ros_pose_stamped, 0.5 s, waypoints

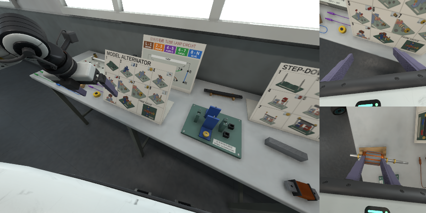R 254 -742 203, 0 -1 -100, 86 -51 0, 50. L 430 341 193, 41 7 -91, 18 -98 0, 128. Base. Head 12 48. Camera 147 16 495, 65 14 -75, 21 -98 0
right_pose: {position: {x: 0.2544, y: -0.7418, z: 0.2029}, orientation: {x: 0.869, y: 0.495, z: -0.003, w: 0.003}}
right_gripper: {position: 0.0498}
left_pose: {position: {x: 0.4295, y: 0.3414, z: 0.1927}, orientation: {x: -0.973, y: -0.086, z: -0.212, w: 0.019}}
left_gripper: {position: 0.1280}
base: {forward: 0.0000, left: 0.0000, turn_left: 0.000}
head: {pan: 0.214, tilt: 0.844}

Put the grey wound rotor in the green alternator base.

right_pose: {position: {x: 0.3348, y: -0.5560, z: 0.2188}, orientation: {x: 0.949, y: 0.314, z: -0.002, w: 0.002}}
right_gripper: {position: 0.0300}
left_pose: {position: {x: 0.4293, y: 0.3422, z: 0.1923}, orientation: {x: -0.973, y: -0.086, z: -0.212, w: 0.018}}
base: {forward: -0.0002, left: 0.0000, turn_left: 0.000}
